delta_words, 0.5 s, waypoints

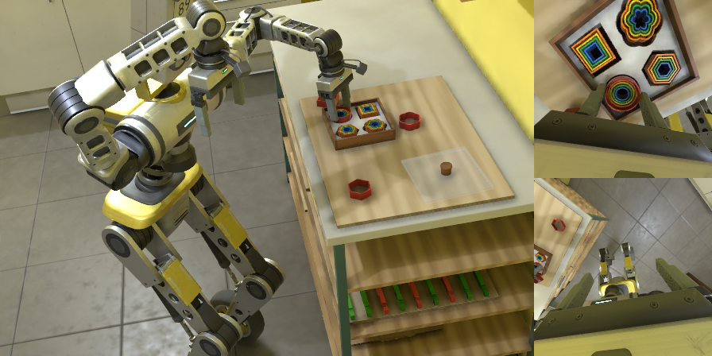R -182 831 1257, 0 100 0, -53 0 -85, 110. L 76 1191 1765, 11 99 -8, -59 0 -81, 59. Base. Camera 1247, -7 62 78, 99 11 0

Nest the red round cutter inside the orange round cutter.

R right 0 L down 8 tipaway 0 close 2 B500500500
